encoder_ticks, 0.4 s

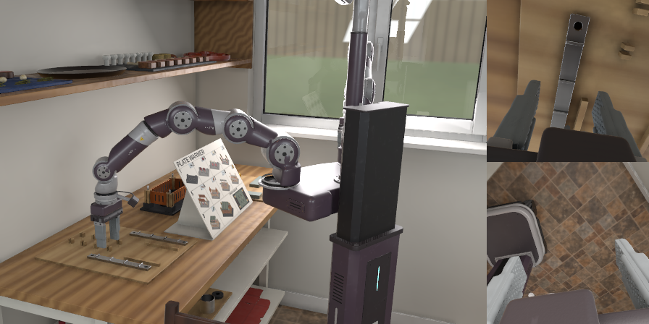R joints 47 14 14 108 0 44 -47, 304 -450 236, 0 0 -100, 0 -100 0, 94. L joints 60 61 7 63 0 49 -31, 324 647 81, 0 0 -100, 49 -87 0, 56. Torso joints 730. Base. Camera -1036 1249 717, 74 -62 -26, -63 -77 2
2585,2208,2212,3272,2048,2549,1511,94,2731,2746,2124,2764,2046,2605,1698,56,730,0,0,2048

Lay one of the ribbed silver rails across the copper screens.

2585,2208,2212,3272,2048,2549,1511,94,2731,2753,2126,2760,2046,2600,1700,42,730,0,0,2048
